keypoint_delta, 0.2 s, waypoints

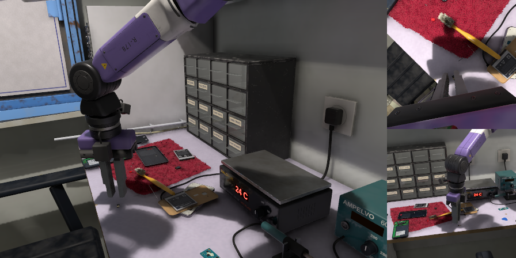R -187 332 578, 1 100 8, 100 -1 -7, 16. Camera 367, -1 31 95, 100 3 0

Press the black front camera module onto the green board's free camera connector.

R501502505497500481497500496
